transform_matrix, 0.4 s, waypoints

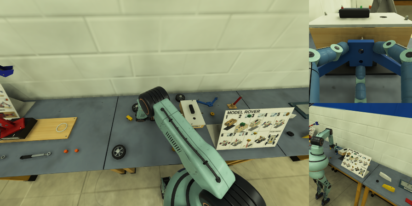R 438 24 118, -1 -100 -3, -86 3 -51, 43, tips 0 -29 146, 26 16 146, -25 14 146. Base. Camera 44 205 767, 62 -4 -78, -7 -100 0
matrix: -0.507 -0.862 -0.014 0.438 -0.018 0.027 -0.999 0.024 0.862 -0.506 -0.029 0.118; gripper: 0.043; thumb: 0.000 -0.029 0.146; index: 0.026 0.016 0.146; middle: -0.025 0.014 0.146
base: 0.000 0.000 0.000

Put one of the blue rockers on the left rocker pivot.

matrix: -0.505 -0.863 -0.015 0.437 -0.017 0.027 -0.999 0.019 0.863 -0.505 -0.028 0.118; gripper: 0.029; thumb: 0.000 -0.021 0.144; index: 0.016 0.010 0.143; middle: -0.017 0.010 0.143
